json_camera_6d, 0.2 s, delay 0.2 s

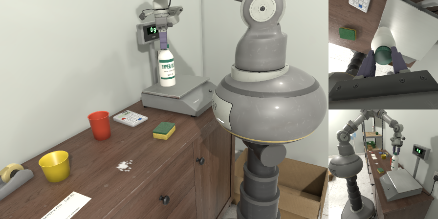R -1 -291 1175, 9 92 38, 7 -39 92, 38. Camera 525, -9 -92 -39
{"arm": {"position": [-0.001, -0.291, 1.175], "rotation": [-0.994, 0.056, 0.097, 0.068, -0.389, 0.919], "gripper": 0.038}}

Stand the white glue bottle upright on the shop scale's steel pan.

{"arm": {"position": [0.050, -0.328, 1.269], "rotation": [-0.992, 0.117, -0.048, -0.089, -0.385, 0.918], "gripper": 0.028}}
